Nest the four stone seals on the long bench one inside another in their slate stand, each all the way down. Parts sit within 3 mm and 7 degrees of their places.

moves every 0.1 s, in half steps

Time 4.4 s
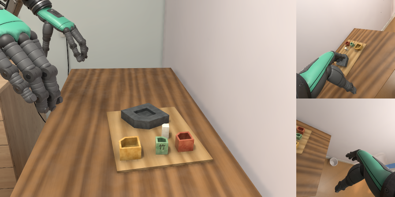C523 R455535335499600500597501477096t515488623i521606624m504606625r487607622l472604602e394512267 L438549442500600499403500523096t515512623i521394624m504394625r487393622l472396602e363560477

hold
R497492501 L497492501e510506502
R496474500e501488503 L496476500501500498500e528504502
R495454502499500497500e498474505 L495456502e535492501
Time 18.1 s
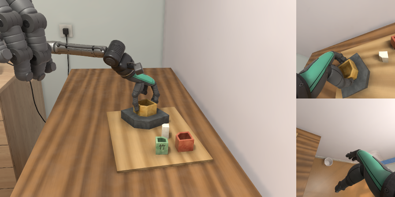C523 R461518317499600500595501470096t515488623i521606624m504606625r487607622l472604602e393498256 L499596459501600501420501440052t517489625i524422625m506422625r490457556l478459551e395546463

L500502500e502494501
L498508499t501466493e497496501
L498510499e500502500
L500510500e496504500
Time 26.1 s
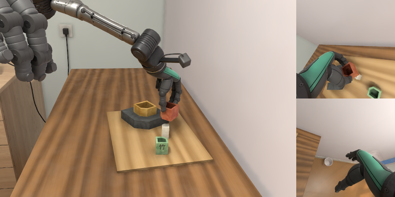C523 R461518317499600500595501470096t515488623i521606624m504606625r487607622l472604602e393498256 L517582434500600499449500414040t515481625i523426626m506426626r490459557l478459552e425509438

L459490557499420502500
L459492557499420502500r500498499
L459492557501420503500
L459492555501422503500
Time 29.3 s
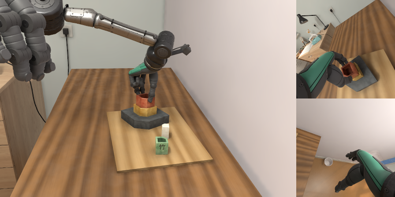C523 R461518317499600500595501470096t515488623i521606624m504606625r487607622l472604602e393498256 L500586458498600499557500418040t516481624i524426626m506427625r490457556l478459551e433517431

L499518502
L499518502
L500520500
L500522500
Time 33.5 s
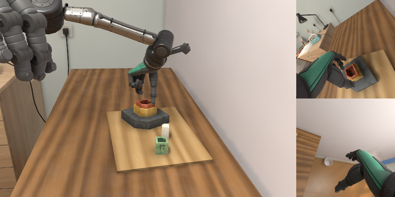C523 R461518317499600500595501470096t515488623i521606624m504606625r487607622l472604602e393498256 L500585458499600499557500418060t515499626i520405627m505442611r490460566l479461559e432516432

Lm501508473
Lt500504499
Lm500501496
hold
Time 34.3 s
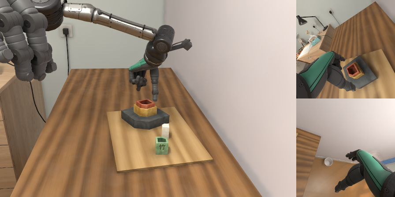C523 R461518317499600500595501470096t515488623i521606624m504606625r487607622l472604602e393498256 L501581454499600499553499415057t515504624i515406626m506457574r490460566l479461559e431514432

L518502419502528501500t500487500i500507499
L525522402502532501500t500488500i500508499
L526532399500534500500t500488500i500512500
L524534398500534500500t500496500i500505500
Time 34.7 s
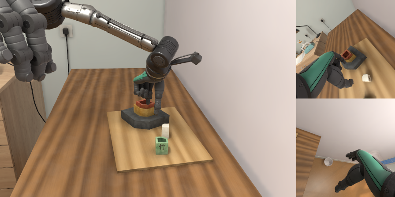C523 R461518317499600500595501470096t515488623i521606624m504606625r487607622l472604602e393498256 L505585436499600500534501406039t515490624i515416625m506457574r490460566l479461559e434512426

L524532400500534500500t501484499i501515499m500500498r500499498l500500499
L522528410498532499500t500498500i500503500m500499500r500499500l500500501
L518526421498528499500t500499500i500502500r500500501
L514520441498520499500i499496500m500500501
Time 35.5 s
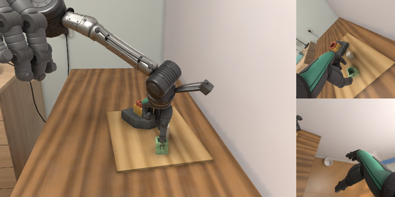C523 R461518317499600500595501470096t515488623i521606624m504606625r487607622l472604602e393498257 L512593411499600500505500400030t515485624i515422625m506456574r490460566l479461560e439515416

hold
hold
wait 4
L502508501501500498500
L504518501501500496500
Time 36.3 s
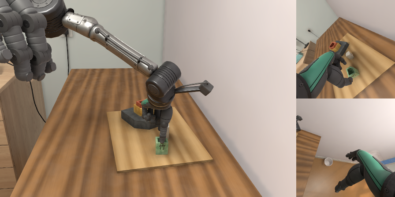C523 R461518317499600500595501470096t515488623i521606624m504606625r487607622l472604602e393498257 L512594411499600500505500400030t515485624i515422625m506456574r490460566l479461560e439515416

L502522501
L502520501t500497500i500503500
L500516500t500495500i500505500
L500512500t500495500
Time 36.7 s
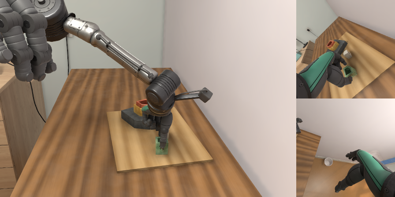C523 R461518317499600500595501470096t515488623i521606624m504606625r487607622l472604602e393498257 L512598411500600500505500400026t515482624i515425625m506457574r490460566l479461560e440517415

Lt500495500i500504500
Lt500496500i500504500
Lt500496500i500504500
L498498499t500496500i500504500
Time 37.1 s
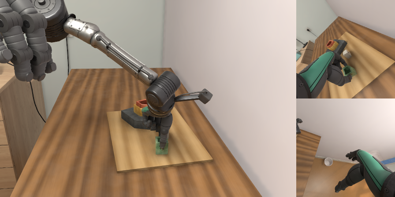C523 R461518317499600500595501470096t515488623i521606624m504606625r487607622l472604602e393498257 L512599411500600500505500400019t515477625i515429625m506457574r490460566l479461560e440518415

Lt500495500i500504500
Lt500496499i500504499
Lt501486496i502514496m500500497r500500497l500500498
Lt502477493i503523493
L500494500t502475492i503524492m500500497r500500497l501500497
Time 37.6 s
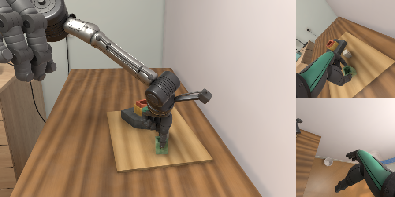C523 R461518317499600500595501470096t515488623i521606624m504606625r487607622l472604602e393498257 L512599411500600500505500400016t516475624i516431625m506457572r490460565l479460559e440518415

L499474502500502500500t502475492i503525492m500500497r500500497
L499448504500508500500m500500497r500500497l501500498
L494428517500528500500m500500497r500500497l500500498
L490424531500548500500m500500497r500500497l500500498
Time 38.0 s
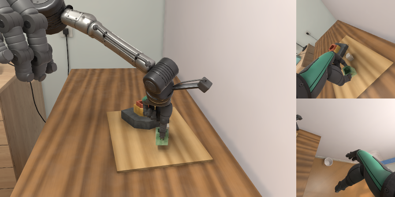C523 R461518317499600500595501470096t515488623i521606624m504606625r487607622l472604602e393498257 L512590413500600501496501400015t515474624i515432625m506456568r491460561l479460555e437512419

L488444542500564500500
L486470546500574500500m500500497r500499497l500499498
L486486546500578500500
L486490546499578502500
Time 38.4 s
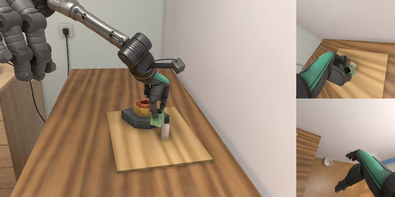C523 R461518317499600500595501470096t515488623i521606624m504606625r487607622l472604602e393498257 L510582421500600500452501412015t515474624i515432625m506456565r491459558l479460553e423508440

L486490546499578502500m500499498r499499499l500499498
L486490546498580499500
L486490546499580497500
L486492546501578498500r500498499
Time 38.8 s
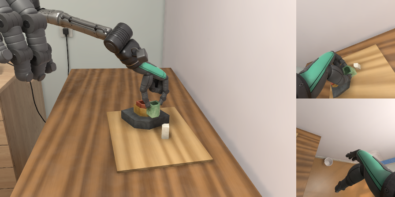C523 R461518317499600500595501470096t515488623i521606624m504606625r487607622l472604602e393498256 L507580431500600499412500453016t515474624i515432625m506456563r490459557l478459551e406523458

L488492547502578501500e452616531
L488492547502580501500e470586512
L488490549502580501500
L485492550502578501500
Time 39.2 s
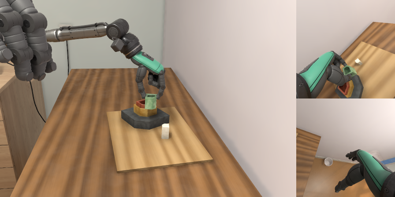C523 R461518317499600500595501470096t515488623i521606624m504606625r487607622l472604602e393497256 L504579443500600500401500517016t515474624i515432625m506455563r490457556l478459551e398542462

L486492548500576500500
L486496546499574502500
L488494542499570502500e533402487
L489490539500562500500
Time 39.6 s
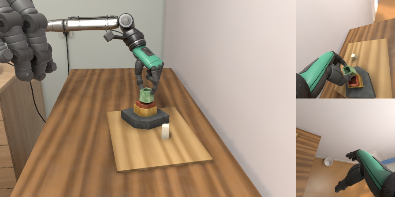C523 R461518317499600500595501470096t515488623i521606624m504606625r487607622l472604602e393498256 L501577453499600500424499565016t515474624i515432625m506455563r490457556l478459551e402530461

L493504523498548499500
L497514514498532499500
L497516507500516500500
L499506502500506500500
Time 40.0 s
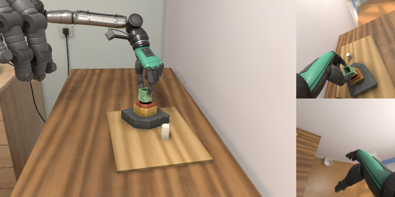C523 R461518317499600500595501470096t515488623i521606624m504606625r487607622l472604602e393498256 L500579457499600500442500582016t515474624i515432625m506455563r490457556l478459551e410523456

hold
hold
hold
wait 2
L499498504499500497500
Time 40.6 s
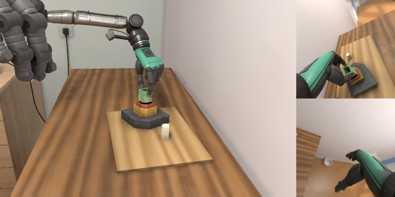C523 R461518317499600500595501470096t515488623i521606624m504606625r487607622l472604602e393498256 L500579457499600500443500582016t515474624i515432625m506455563r490457556l478459551e410523456

L497500507498500495500
L497500507
L499500504499500497500
L499504502
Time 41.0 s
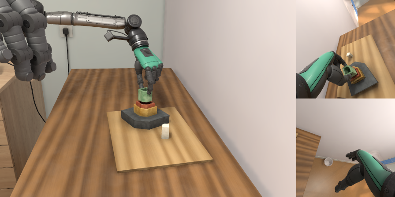C523 R461518317499600500595501470096t515488623i521606624m504606625r487607622l472604602e393498256 L500579458502600498443502582016t515474624i515432625m506455563r490457556l478459551e409524457

L500510500
L500514500
L500512500
L500508500t501475492
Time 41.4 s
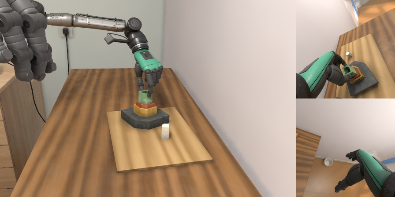C523 R461518317499600500595501470096t515488623i521606624m504606625r487607622l472604602e393498256 L500582458502600498443503582016t515474624i515432625m506455563r490457556l478459551e409525457

hold
hold
hold
hold
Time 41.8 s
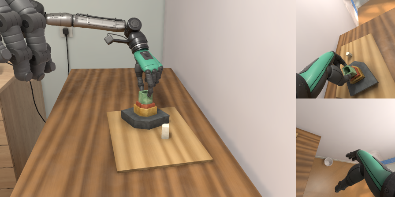C523 R461518317499600500595501470096t515488623i521606624m504606625r487607622l472604602e393498256 L500582458503600498443503582016t515474624i515432625m506455563r490457556l478459551e410525456

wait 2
L497508501t503468488i506532487
L497512501t503466486i506534485
L498516499t503465486
L500516500500498500500
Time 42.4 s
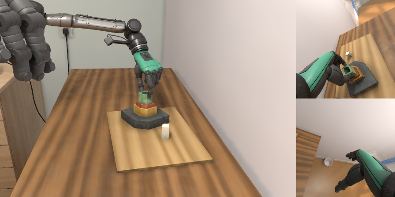C523 R461518317499600500595501470096t515488623i521606624m504606625r487607622l472604602e393498256 L500583458503600498443503582015t515474624i515432625m506455563r490457556l478459551e409525457

L499520502
L499522502
L499524502
L500526500
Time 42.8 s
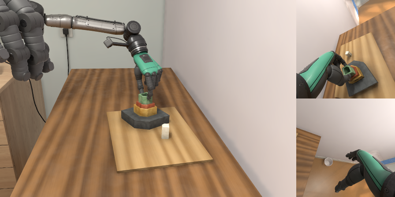C523 R461518317499600500595501470096t515488623i521606624m504606625r487607622l472604602e393498256 L500585458503600498442503582015t514474624i515432625m506455563r490457556l478459551e409526457

L500528500
L497528501
L497526501
L499526502
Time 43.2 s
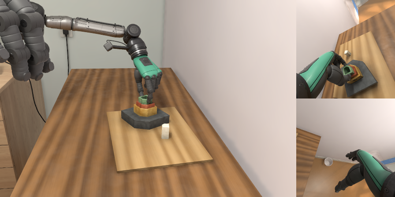C523 R461518317499600500595501470096t515488623i521606624m504606625r487607622l472604602e393498256 L500587458503600498442503582015t514474624i515432625m506455563r490457556l478459551e409526457

L499526502499502502500
L498526499
L498528499
L497532501t505465486
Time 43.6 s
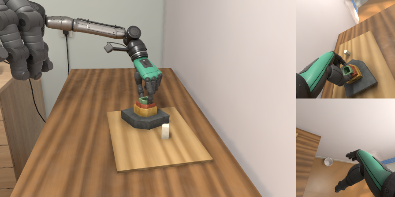C523 R460518317499600500595501470096t515488623i521606624m504606625r487607622l472604602e393497256 L500588458504600498443503582015t514474624i515432625m506455563r490457556l478459551e410526456

L501502503499500502500
hold
hold
hold
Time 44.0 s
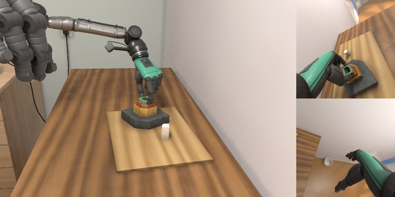C523 R461518317499600500595501470096t515488623i521606624m504606625r487607622l472604602e393498256 L500588458503600498443503582015t515474624i516432625m506455563r490457556l478459551e410526456

L498504499
hold
L498504499t502476492i503522492
L496502500t500494499i500505499
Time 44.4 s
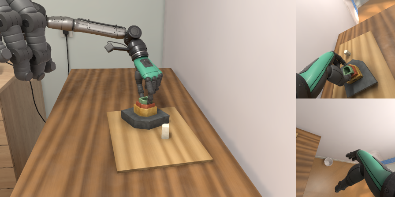C523 R461518317499600500595501470096t515488623i521606624m504606625r487607622l472604602e393497256 L500588458503600498443503582016t515475624i516432625m506455563r490457556l478459551e410526456

Lt500501500i500499500
Lt501502500i501499500
Lt501502500i501499500
Lt500502500i500499500
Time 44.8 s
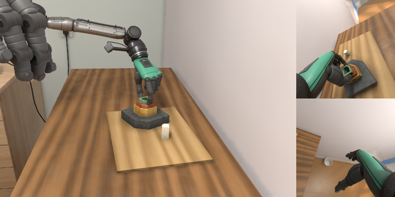C523 R461518317499600500595501470096t515488623i521606624m504606625r487607622l472604602e393498256 L500589458503600498443503582020t515477624i516428625m506455563r490457556l478459551e410526457

Lt500508500i500495500m500501503r500501502l500501501
Lt500506500i499494500m500501506r500503503l501503503
L500492500t500503500i499496500m500500506r500501505l500502505
L500472500i499500500m500500506r500501503
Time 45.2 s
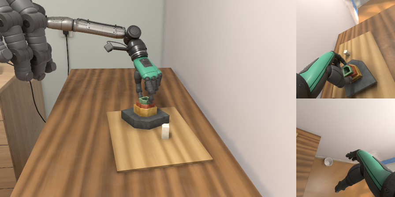C523 R461518317499600500595501470096t515488623i521606624m504606625r487607622l472604602e393498256 L500587458503600498443503582028t515482624i515423625m506456569r490459560l478461555e410526457

L503458493502490501500t500496500i500504500m500500506r500501507l500500506
L515466467501468503500t501494500r500501505l501500504
L529482442501448503500t500500501i500500501r500500504
L538492429501436503500t500498500i500502500
